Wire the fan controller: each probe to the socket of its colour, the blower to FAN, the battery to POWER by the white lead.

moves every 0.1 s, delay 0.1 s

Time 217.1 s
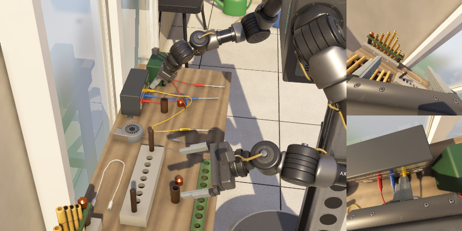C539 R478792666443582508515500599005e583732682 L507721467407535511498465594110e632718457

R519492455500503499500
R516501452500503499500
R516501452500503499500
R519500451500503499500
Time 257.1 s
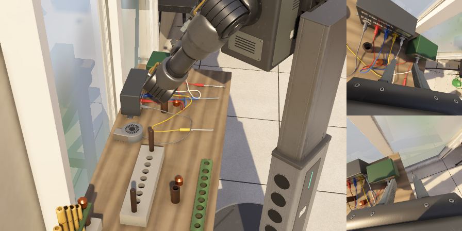C539 R510757726445582517529500596041e606722707 L503767666455581538512463592040e491729578

done
